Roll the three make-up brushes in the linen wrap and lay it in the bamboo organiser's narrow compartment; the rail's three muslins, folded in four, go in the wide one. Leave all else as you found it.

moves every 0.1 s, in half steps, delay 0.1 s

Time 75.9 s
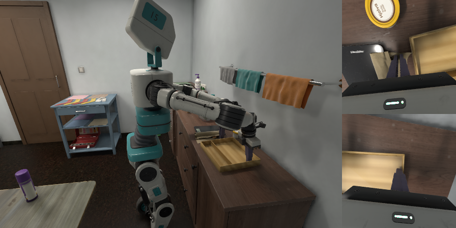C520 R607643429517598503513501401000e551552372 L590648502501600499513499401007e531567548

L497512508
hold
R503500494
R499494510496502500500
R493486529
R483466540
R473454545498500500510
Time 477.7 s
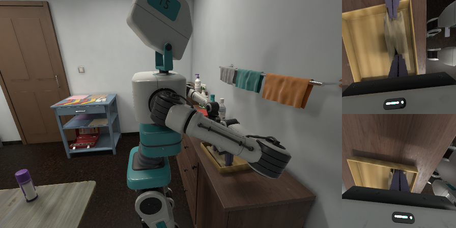C520 R576644422512598518403515482001e565567335 L568641458508597478402503479002e530565540

hold
hold
hold
R498500500502502500510 L500502502500500500510
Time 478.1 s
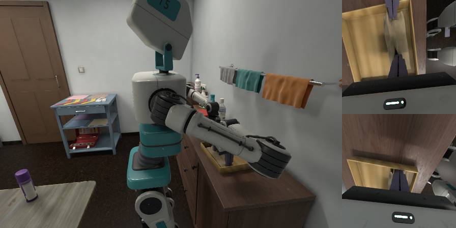C520 R576644422512598518403515482001e565567335 L568641458508597478402503479002e530565540

R496498502502502500508 L498500502502500500508
R496498502 L498500502
R496498502 L498500500
R498498500 L500498500
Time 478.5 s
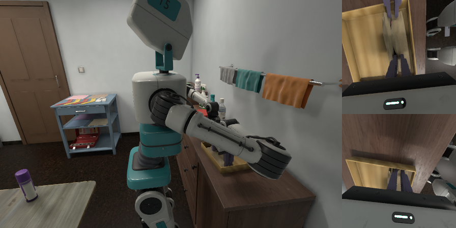C520 R575644422512597519403515483009e565567335 L568642458508597479402503479011e531565540

R500496500 L500496500
R498486500500500502500 L500488502498500500500
R498474502502498504504 L498480502
R500466504501498506500 L497474506498500502500
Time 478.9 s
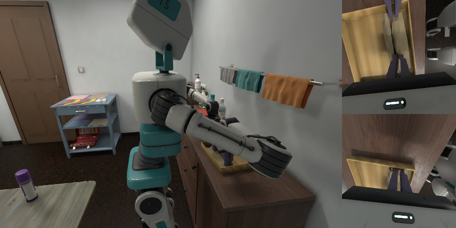C520 R575640422510598519403514483009e565566334 L567639459508597478402503479009e530563541

R499462510501498508508 L499470510496500504505
R501468524501498508500 L500472518
R504478537501500508513 L499478526498502504507
R505488543501500508500 L501484530498502504500
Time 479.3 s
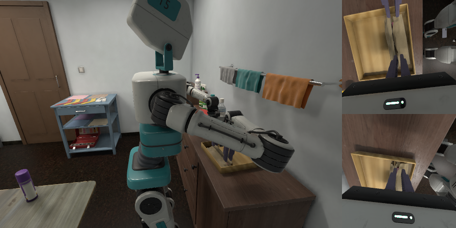C520 R575634427504598520402508482022e568563338 L567633462506597476402501480009e527560544

R505492545501498506500 L502488532498500502509
R505496545502498504500 L502490534498500502500
R503500545502500504505 L502492534498500502504
R503502545500500502500 L504496533498500502500
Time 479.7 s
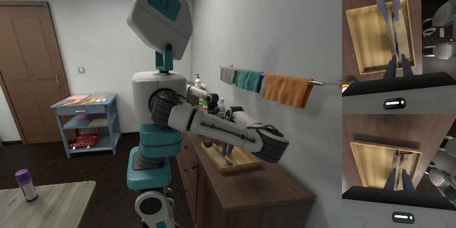C520 R576633437500598521402504481027e571564348 L568631470504596474402499480022e521558549

R503504545500500502500 L502498532496500502504
R503506543500500502500 L504500535
R502508540500498502503 L504500535498500500500
R500508532 L503500527
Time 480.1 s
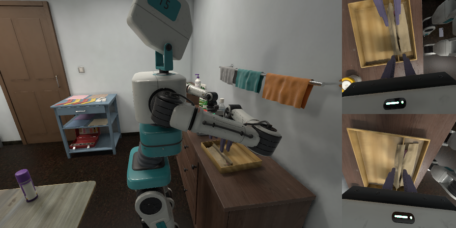C520 R577634447497598520402502480030e572565358 L569630478504596471402498480026e516557552

R500506522 L502502516
L501502506
L500500502
hold
